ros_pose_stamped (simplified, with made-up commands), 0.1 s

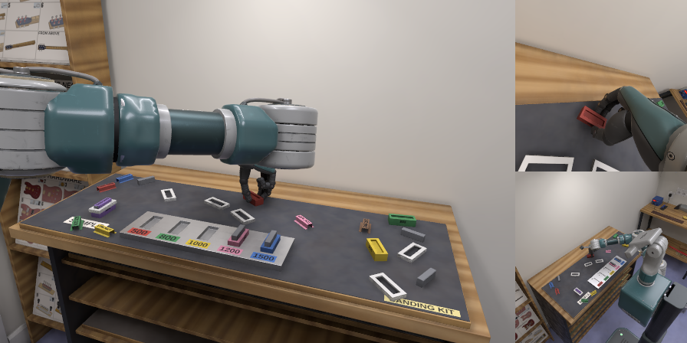R 632 -248 37, 0 0 -100, 79 -61 0, 24, tips 15 25 125, 24 64 125, 7 64 126, -10 40 66, -22 39 59. Base. Camera -243 -544 456, 89 30 -36, 32 -95 1
pose: {position: {x: 0.6321, y: -0.2481, z: 0.0368}, orientation: {x: -0.897, y: -0.443, z: -0.001, w: 0.001}}
gripper: {position: 0.0243}
thumb: {thumb_x: 0.0148, thumb_y: 0.0249, thumb_z: 0.1246}
index: {index_x: 0.0239, index_y: 0.0641, index_z: 0.1252}
middle: {middle_x: 0.0067, middle_y: 0.0643, middle_z: 0.1256}
ring: {ring_x: -0.0100, ring_y: 0.0404, ring_z: 0.0657}
little: {little_x: -0.0215, little_y: 0.0392, little_z: 0.0594}
base: {forward: 0.0000, left: 0.0000, turn_left: 0.000}

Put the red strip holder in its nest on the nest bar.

pose: {position: {x: 0.6326, y: -0.2478, z: 0.0424}, orientation: {x: -0.897, y: -0.443, z: -0.001, w: 0.001}}
gripper: {position: 0.0090}
thumb: {thumb_x: 0.0153, thumb_y: 0.0315, thumb_z: 0.1236}
index: {index_x: 0.0234, index_y: 0.0607, index_z: 0.1248}
middle: {middle_x: 0.0057, middle_y: 0.0638, middle_z: 0.1245}
ring: {ring_x: -0.0101, ring_y: 0.0404, ring_z: 0.0654}
little: {little_x: -0.0213, little_y: 0.0394, little_z: 0.0594}
base: {forward: 0.0001, left: 0.0000, turn_left: 0.000}
